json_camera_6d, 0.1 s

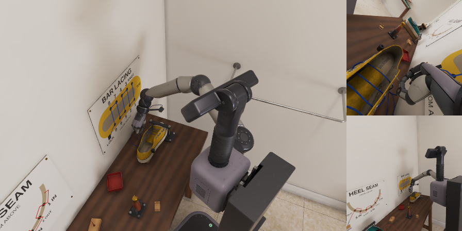R -169 87 1270, -2 68 73, -49 63 -60, 0, tips 15 32 91, 16 43 91, 6 38 52, -8 36 47. Base. Camera 1098, 0 -69 -73
{"arm": {"position": [-0.169, 0.087, 1.270], "rotation": [0.873, 0.370, -0.317, -0.487, 0.632, -0.603], "gripper": 0.000, "thumb": [0.015, 0.032, 0.091], "index": [0.016, 0.043, 0.091], "middle": [0.006, 0.038, 0.052], "ring": [-0.008, 0.036, 0.047]}, "base": [0.000, 0.000, 0.000]}

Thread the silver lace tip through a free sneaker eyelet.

{"arm": {"position": [-0.164, 0.091, 1.268], "rotation": [0.874, 0.364, -0.323, -0.486, 0.635, -0.601], "gripper": 0.001, "thumb": [0.017, 0.046, 0.081], "index": [0.019, 0.031, 0.082], "middle": [0.006, 0.038, 0.052], "ring": [-0.008, 0.036, 0.047]}, "base": [0.000, 0.000, 0.000]}
